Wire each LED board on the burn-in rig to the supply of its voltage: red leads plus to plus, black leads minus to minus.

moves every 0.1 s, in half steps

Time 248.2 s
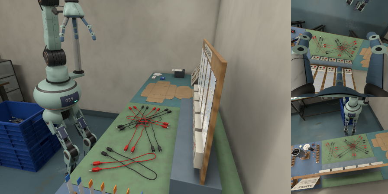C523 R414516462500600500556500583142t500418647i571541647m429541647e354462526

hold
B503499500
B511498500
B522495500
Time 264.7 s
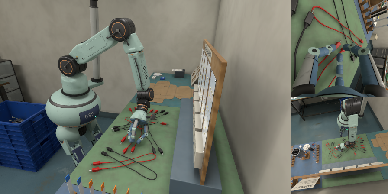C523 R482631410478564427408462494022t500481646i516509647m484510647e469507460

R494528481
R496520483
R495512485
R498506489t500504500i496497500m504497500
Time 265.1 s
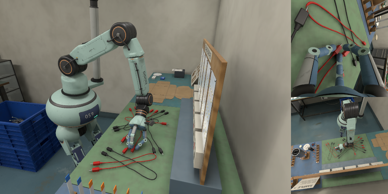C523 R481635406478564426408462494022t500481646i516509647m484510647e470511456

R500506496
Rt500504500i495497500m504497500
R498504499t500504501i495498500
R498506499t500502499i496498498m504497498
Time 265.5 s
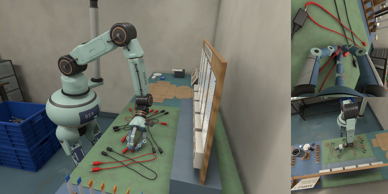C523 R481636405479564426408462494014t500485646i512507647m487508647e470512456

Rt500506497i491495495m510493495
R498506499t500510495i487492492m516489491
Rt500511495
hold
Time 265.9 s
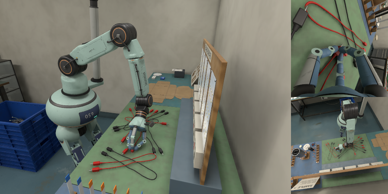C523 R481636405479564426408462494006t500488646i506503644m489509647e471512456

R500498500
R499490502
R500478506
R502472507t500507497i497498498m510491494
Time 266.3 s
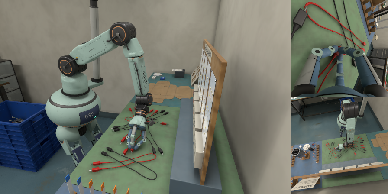C523 R481634406479564426408462494005t500488646i504502643m489509647e470510457

R502480505
hold
hold
hold
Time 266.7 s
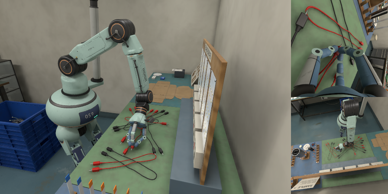C523 R481631406479564426408462494005t500487646i504502643m489509647e469508457

R504496506497484501500t500511495i493496496m514489491
R511492511496468500500t500512494i491495494m516488490
R519492518494462500500
R526492522494462500500
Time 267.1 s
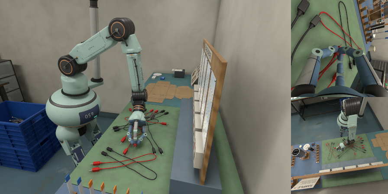C523 R485630409496561421411461474004t500488646i504502643m489509647e469506460

R533492525494464500500i492496495
R539494527494462500500
R543496529494462500500
R544496530494462498500
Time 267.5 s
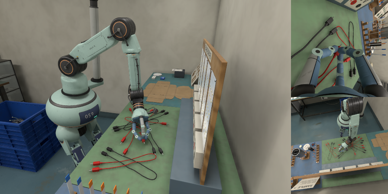C523 R494628415519558420422460452004t500488646i504502643m489509647e469506463

R543496527494464498500
R543498527496462499500
R546498526497462497500t500513493i490495493m517487488
R545500523495462496500t500515492i489494492m519486486
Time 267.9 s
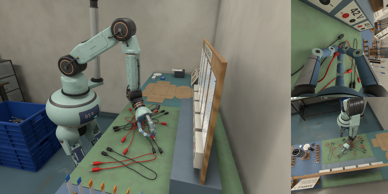C523 R505628422541554427437459434004t500488646i503502643m490509647e470506465

R545500523495462496500i488493491m520485485
R545500523495462496500
R547498524495462496500t500515491
R545498523495462496500
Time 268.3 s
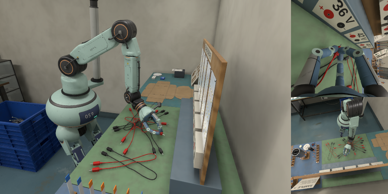C523 R515627428562551440457457420003t500488646i503502642m490509647e471509463

R543498523496462494500
R539500521498462495500t500516491i488493491m521484484
R534500517498462495500i487493491m522484484
R527500512498462495500t500517490i486492490m522484483
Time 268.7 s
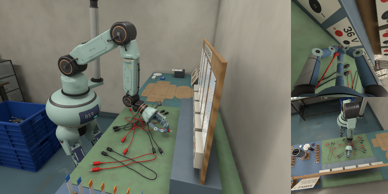C523 R524627433578547458479456412003t500488646i503501642m490509647e470511458

R521500506498462495500
R515500499498464493500i487492490
R508502496500476496500
hold
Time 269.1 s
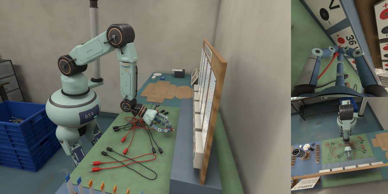C523 R527627434586544475497456410003t500488646i503501642m490509647e468513449

R500500500t500514492i490494493m519485486
Rt500511494i494496495m516487489
hold
Rt500512494
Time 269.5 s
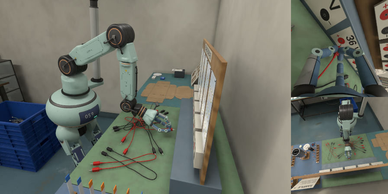C523 R527627434586544475497456410004t500488646i503501642m490509647e468513449

Ri493496496
Rt500513493i492496495m517486488
R505498504502504507500
R509498510503508514500
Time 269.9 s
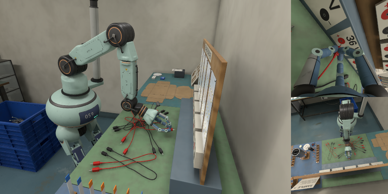C523 R528627434584547474496457410004t500488646i503501642m490509647e468512450

R512498509t500514493
R513498500t500515492i490494493m519485486
R515500495t500517490i488493491m521484484
R517500494m521483484
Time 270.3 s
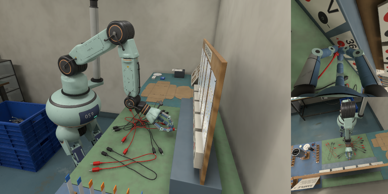C523 R530627435583549473496457410003t500488646i503501642m490509647e468510453

R518502496
R521502495t500518490i486493490m523482482
R526502493t500520488i484491488m526481479
R527502491t500522486i482490486m529480476
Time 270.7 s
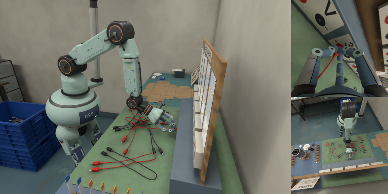C523 R533627434583550473496457410003t500488646i502501642m489508647e468510453

R524504492500500500500t500524485i481489485m530480474
R515504495t500523485i480489483m530481475
R507504498
R498504499
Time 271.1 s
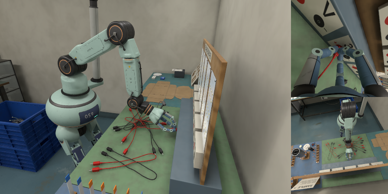C523 R534627434583550473496457410002t500489645i502501642m490509646e468510453

R498504499
hold
hold
Rt500522486i479488481m529480475
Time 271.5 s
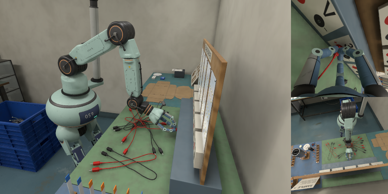C523 R534627434583549473496457410002t500489645i502501642m490509646e468510453

R498502499
R496502500
R494502500
hold
hold
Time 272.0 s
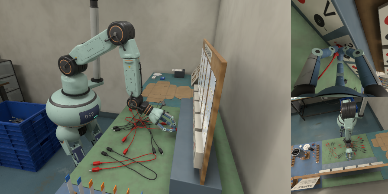C523 R534627434583549473496457410002t500489645i502501642m490509646e468510453

hold
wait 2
R498502499t500512494i489494492m516488490
R503502499t500501500i499500500m501500500
Rt500498500i502501500m498501500
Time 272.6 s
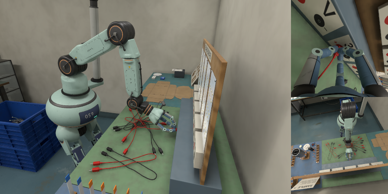C523 R534627434583549473496457410003t500488646i502501642m490509647e468510453

R500498500501498503500t500496499i504502500m497502499
R492484505501486503500t500490500i512507502m492503499
R482470514500470504500t500489500i514508503m491503499
R480464537500464504500t500493501i512507504m493501500
